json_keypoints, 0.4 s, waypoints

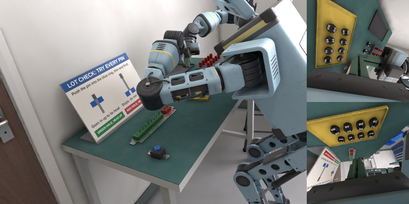R 445 -4 146, -20 74 -65, -96 -27 -1, 3. L 444 24 163, 16 -61 -78, 20 -75 63, 3. Base. Camera -161 1093 575, 56 -71 -44, -82 -55 -16
{"right": {"points": [468.3, -92.1, 224.0, 455.8, -0.7, 146.3, 433.7, -6.9, 146.0]}, "left": {"points": [424.4, 97.1, 256.5, 446.4, 15.5, 170.5, 441.7, 33.0, 155.8]}, "base": [0.0, 0.0, 0.000]}

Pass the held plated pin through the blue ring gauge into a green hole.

{"right": {"points": [468.2, -92.0, 224.1, 463.0, 1.3, 146.4, 426.4, -8.9, 145.9]}, "left": {"points": [424.3, 97.1, 256.5, 446.2, 16.6, 169.7, 442.0, 31.9, 156.8]}, "base": [0.1, 0.1, 0.000]}
